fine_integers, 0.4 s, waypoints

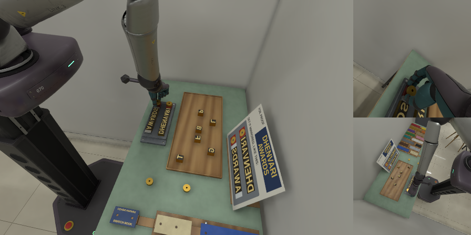R 326 293 50, 0 -1 -100, -6 100 -1, 23, tips 15 28 124, 24 65 125, 7 65 126, -10 40 66, -22 39 60. Base. Camera 546 -294 610, -14 67 -73, 98 22 1
32613,29257,4953,978,-31364,197,2251,1526,2762,12439,2373,6480,12529,654,6546,12604,-1007,4036,6611,-2168,3924,5967,0,0,0

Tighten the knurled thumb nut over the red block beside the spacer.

33202,29367,5117,1842,-31410,83,1516,1520,3495,12336,2373,5980,12529,660,6054,12450,-1011,4038,6557,-2100,3936,5909,4,3,-1
